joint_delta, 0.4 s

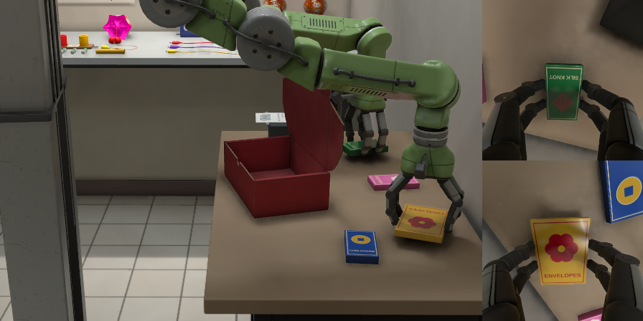R joints 6 29 24 29 151 97 -7, 613 -250 35, 0 0 -100, -89 46 0, 79, tips 18 -49 147, 18 46 147, -18 46 147, -18 -48 147. L joints -3 29 19 35 150 99 75, 612 165 33, 0 0 -100, -21 98 0, 50, tips 18 34 146, 18 -32 146, -18 -33 146, -18 34 146. Torso joints 789. Base. Camera 150 -1457 625, 10 93 -36, 99 -10 0

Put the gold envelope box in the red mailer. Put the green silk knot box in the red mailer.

R514325668611446633455485t500509500i500488499m500487499r500516500 L513399617575439628426485t500491498i500513498m500514498r500486497 B500500500
